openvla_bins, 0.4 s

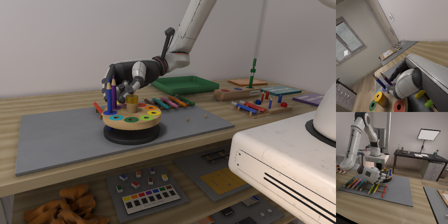R -140 -42 604, -15 70 -70, -99 -9 13, 5, tips 21 48 177, 22 86 179, 10 63 96, -14 60 85, -31 58 77. Base. Camera 273, 4 -94 -35

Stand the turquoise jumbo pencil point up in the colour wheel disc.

128 126 129 128 128 128 8 128 128 128 128 128 128 128 127 134 128 126 134 127 128 132 128 128 128
